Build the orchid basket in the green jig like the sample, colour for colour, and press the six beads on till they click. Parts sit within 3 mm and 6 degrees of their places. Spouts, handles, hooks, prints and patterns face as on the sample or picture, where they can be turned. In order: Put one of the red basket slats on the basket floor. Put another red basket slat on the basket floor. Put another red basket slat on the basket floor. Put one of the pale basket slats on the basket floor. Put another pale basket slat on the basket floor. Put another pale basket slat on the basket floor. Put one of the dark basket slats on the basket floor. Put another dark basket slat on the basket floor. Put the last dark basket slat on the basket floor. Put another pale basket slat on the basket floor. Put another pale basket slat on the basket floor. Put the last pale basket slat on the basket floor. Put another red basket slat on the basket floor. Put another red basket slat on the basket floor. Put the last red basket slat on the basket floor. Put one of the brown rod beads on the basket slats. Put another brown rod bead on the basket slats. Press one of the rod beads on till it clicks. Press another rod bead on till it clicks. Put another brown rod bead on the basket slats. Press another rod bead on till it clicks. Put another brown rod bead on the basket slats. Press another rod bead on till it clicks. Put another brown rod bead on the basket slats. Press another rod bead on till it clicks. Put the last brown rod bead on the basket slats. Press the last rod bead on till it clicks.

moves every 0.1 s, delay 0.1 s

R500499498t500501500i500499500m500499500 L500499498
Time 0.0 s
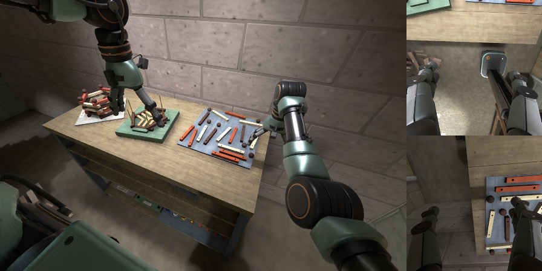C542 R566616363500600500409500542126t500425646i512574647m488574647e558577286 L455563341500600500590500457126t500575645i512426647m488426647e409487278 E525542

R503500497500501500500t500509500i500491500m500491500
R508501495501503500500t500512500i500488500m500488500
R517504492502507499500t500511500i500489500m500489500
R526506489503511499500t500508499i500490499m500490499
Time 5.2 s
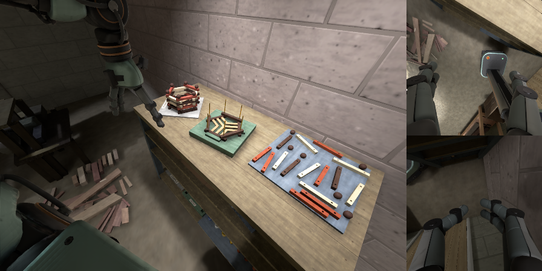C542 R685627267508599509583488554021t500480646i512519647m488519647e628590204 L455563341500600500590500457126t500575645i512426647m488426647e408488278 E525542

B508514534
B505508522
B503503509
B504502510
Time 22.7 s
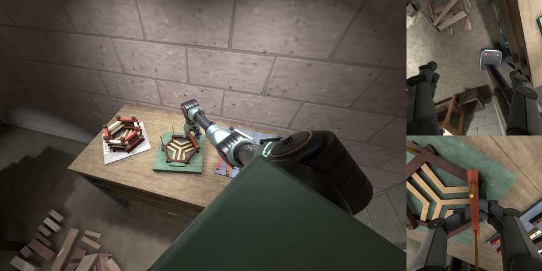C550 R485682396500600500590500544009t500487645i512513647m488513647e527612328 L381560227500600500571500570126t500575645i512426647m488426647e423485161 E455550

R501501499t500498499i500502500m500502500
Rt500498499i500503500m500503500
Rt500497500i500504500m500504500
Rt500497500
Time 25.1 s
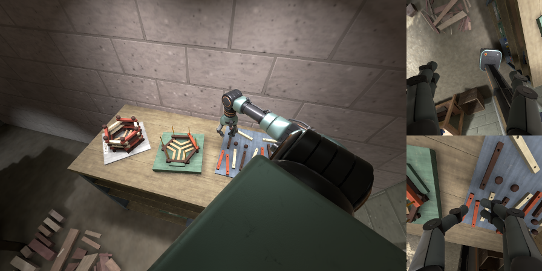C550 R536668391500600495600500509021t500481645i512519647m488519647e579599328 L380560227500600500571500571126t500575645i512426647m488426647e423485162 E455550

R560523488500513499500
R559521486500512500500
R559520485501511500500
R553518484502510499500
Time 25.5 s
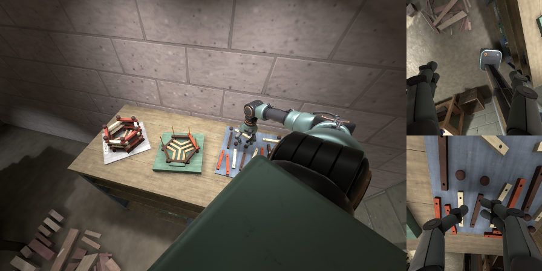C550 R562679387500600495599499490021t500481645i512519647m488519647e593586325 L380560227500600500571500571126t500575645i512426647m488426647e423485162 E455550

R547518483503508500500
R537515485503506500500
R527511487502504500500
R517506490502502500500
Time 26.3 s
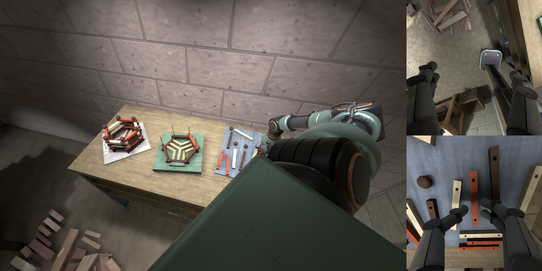C550 R587689378500600500597500476021t500481645i512519647m488519647e601574323 L380560227500600500571500571126t500575645i512426647m488426647e423485162 E455550

hold
hold
R500502499500501500500
R500506499
R500510499
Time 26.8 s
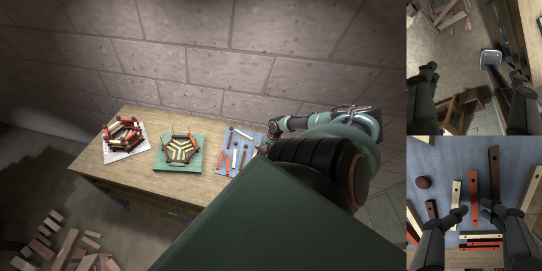C550 R587691378500600500597500475021t500481645i512519647m488519647e601576323 L380560227500600500571500570126t500575645i512426647m488426647e423485162 E455550

R500512499
R500512498
R500510498t500504500i500495499m500495499
R500507499i500494499m500494499
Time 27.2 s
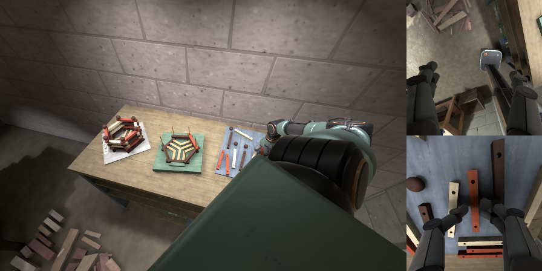C550 R587696378500600500597500475021t500481645i512519647m488519647e599585319 L380560227500600500571500570126t500575645i512426647m488426647e423485162 E455550

R500504499t500504501i500494500m500494500
Rt500504500i500495500m500495500
Rt500501500i500499500m500499500
Rt500510495i500493497m500493497
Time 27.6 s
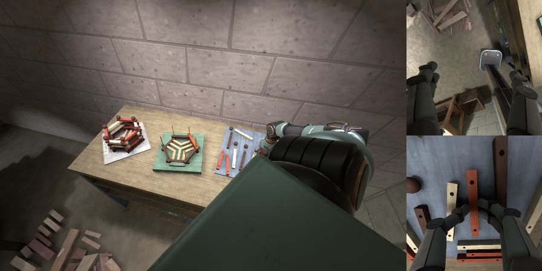C550 R587698378500600500597500475013t500484646i512514647m488514647e598588318 L380560227500600500571500570126t500575645i512426647m488426647e423485162 E455550

Rt500520490i500486493m500486493
Rt500526486i500481491m500481491
R500495499t500524487
R500489499t500524487i500481491m500481491
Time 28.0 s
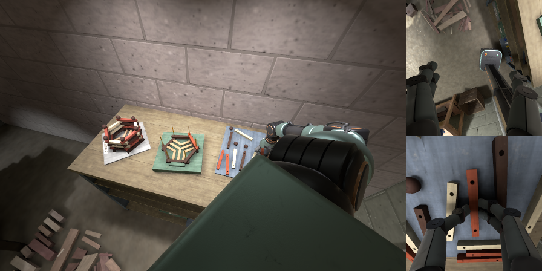C550 R587698378500600500597500475009t500486645i512513646m488513646e598588318 L380560227500600500571500570126t500575645i512426647m488426647e423485162 E455550

R499483500
R495479500500498500500
R487480503499494500500
R477484505497489500500
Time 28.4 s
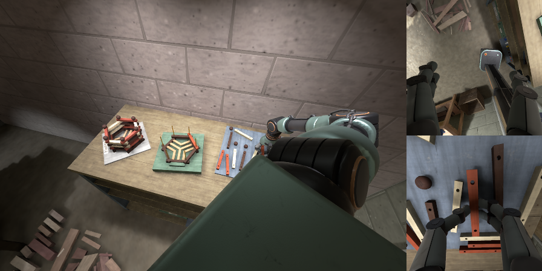C550 R586690378500600500597500477009t500486644i512513646m488513646e600579321 L380560227500600500571500570126t500575645i512426647m488426647e423485162 E455550

R465487508496484501500
R456488510496480501500
R449486510497476502500
R444480508497473503500
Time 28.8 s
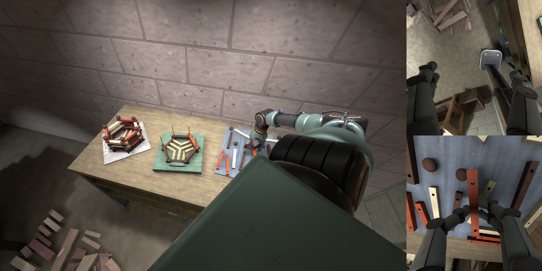C550 R566684383499600493600501509009t500486644i512513646m488513646e595586324 L380560227500600500571500570126t500575645i512426647m488426647e423485162 E455550

R445473504499472503500
R447469500500473503500
R448466496501474503500
R448465493502474504500
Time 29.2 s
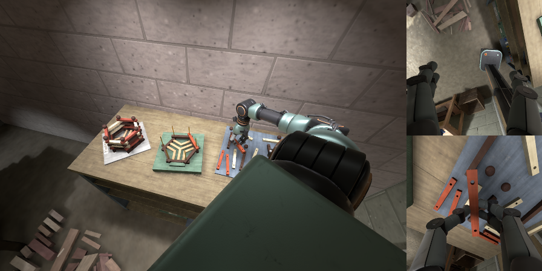C550 R542671384498600492587505548009t500486644i512513646m488513646e588592326 L380560227500600500571500570126t500575645i512426647m488426647e423485162 E455550

R448468491502474504500
R445472490502474503500
R444478490503476502500
R441482490503476501500
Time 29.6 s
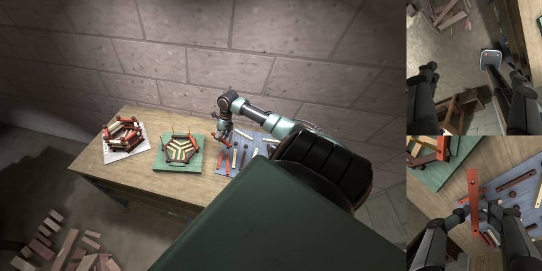C550 R521660381496600495565506576009t500486644i512513646m488513646e581599327 L380560227500600500571500570126t500575645i512426647m488426647e423485162 E455550

R441486489502476501500
R439489488502476501500
R439495487503477500500
R440499487503479499500
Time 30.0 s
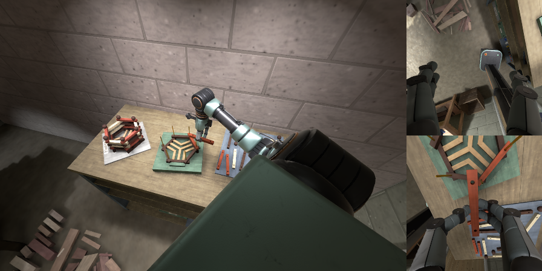C550 R492655376497600497530503595009t500486644i512513646m488513646e547617322 L380560227500600500571500570126t500575645i512426647m488426647e423485162 E455550

R446503487502483499500
R454506488501487499500
R464508490501491499500
R474507492502495499500
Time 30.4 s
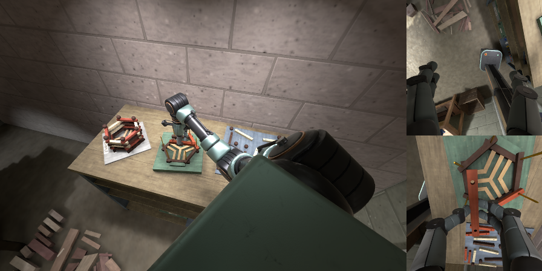C550 R472657371499600498511502599009t500486644i512513646m488513646e528620317 L381560227500600500571500570126t500575645i512426647m488426647e424485162 E455550

R485505495501497500500
R492502497
hold
R501500500501500500500
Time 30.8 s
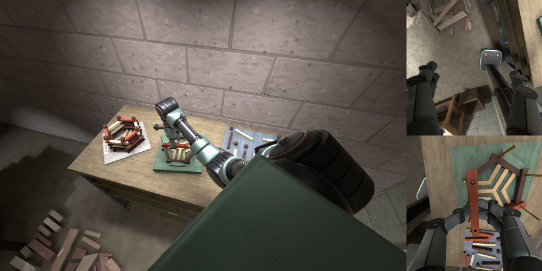C550 R465659369500600499507501600009t500486644i512513646m488513646e519620314 L381560227500600500571500570126t500575645i512426647m488426647e424485162 E455550

hold
hold
R501499496
R501499492
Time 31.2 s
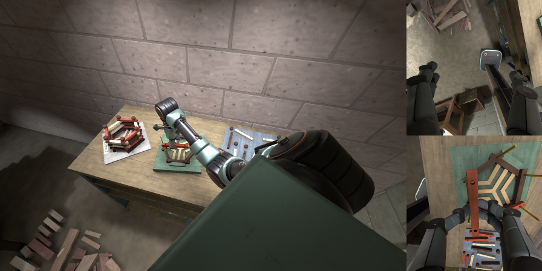C550 R465660369500600500506500600009t500486644i512513646m488513646e519620313 L381560227500600500571500570126t500575645i512426647m488426647e423485162 E455550

R501500491
R501501492
R501502494
R501503497
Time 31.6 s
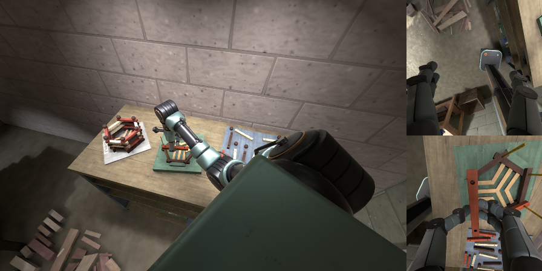C550 R465660366500600500506500600009t500486644i512513646m488513646e519622310 L381560227500600500571500570126t500575645i512426647m488426647e423485162 E455550

R501504499
R501504500t500523489i500480491m500480491
R501503500
R501503499
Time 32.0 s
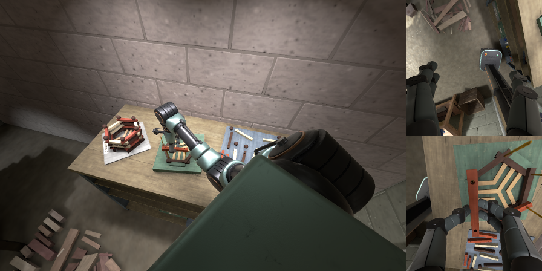C550 R465662366500600500506500600009t500486645i512513646m488513646e519622310 L381560227500600500571500570126t500575645i512426647m488426647e423485162 E455550

hold
hold
hold
R501504500
R502510500
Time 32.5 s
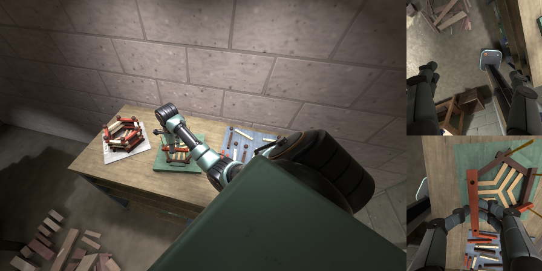C550 R465663366500600500506500600009t500486645i512513646m488513646e519622310 L381560227500600500571500570126t500575645i512426647m488426647e423485162 E455550

R502518499
R501524499
R501528499
R501528499
